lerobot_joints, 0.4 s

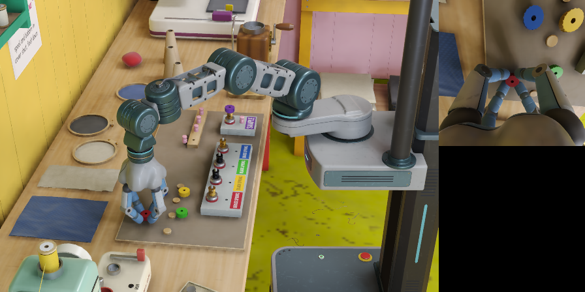R joints -15 -30 55 45 0 81 -90, 588 417 32, 0 0 -100, -72 70 0, 21, tips 0 -19 157, 20 0 157, 0 21 157, -20 0 158. Torso joints 531. Base. Camera 366 1797 1096, 3 -84 -54, -100 -2 -1
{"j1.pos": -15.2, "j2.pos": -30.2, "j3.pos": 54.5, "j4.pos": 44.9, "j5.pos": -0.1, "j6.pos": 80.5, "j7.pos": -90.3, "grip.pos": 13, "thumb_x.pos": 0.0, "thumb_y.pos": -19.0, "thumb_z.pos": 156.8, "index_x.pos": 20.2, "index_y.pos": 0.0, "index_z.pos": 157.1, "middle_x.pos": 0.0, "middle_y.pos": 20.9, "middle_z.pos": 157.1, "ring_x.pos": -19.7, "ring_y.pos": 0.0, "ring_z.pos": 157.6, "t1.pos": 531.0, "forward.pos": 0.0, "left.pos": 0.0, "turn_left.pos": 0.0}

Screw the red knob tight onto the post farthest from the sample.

{"j1.pos": -2.8, "j2.pos": -49.5, "j3.pos": 40.1, "j4.pos": 62.1, "j5.pos": -0.4, "j6.pos": 77.9, "j7.pos": -124.0, "grip.pos": 4, "thumb_x.pos": 0.0, "thumb_y.pos": -7.3, "thumb_z.pos": 150.7, "index_x.pos": 1.5, "index_y.pos": 0.0, "index_z.pos": 147.9, "middle_x.pos": 0.0, "middle_y.pos": 3.6, "middle_z.pos": 148.2, "ring_x.pos": -0.8, "ring_y.pos": 0.0, "ring_z.pos": 147.4, "t1.pos": 531.0, "forward.pos": 0.1, "left.pos": 0.0, "turn_left.pos": 0.0}
